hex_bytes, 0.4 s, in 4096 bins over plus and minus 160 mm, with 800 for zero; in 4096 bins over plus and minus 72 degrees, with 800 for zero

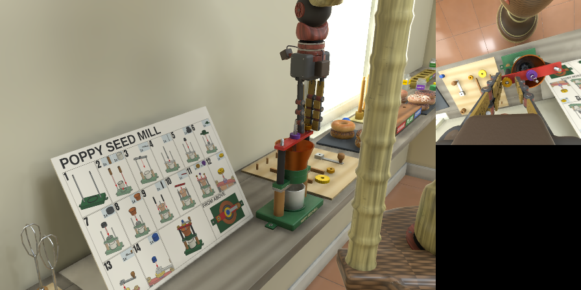R 225 334 1011, 1 100 0, -77 1 -64, 33. Base. Camera 564, 0 36 93, 100 1 0

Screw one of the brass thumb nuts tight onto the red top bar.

8018017F87FE80337BC0E800800800
